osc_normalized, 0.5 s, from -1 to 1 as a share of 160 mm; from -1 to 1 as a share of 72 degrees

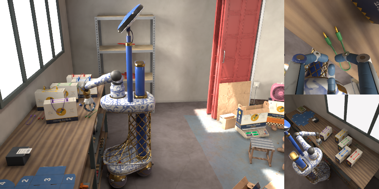R 305 180 48, -12 -10 -99, 27 -96 7, 19, tips 0 -18 133, 15 8 133, -16 9 132. Base. Camera -28 2340 1039, -6 -93 -36, -100 7 -1

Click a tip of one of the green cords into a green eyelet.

[0.021, 0.026, -0.249, 0.045, -0.038, 0.044, 0.72, 0.000, 0.000, 0.000, 0.000, 0.000, 0.000, 0.000, 0.000, 0.000, 0.000, 0.000, 0.000]
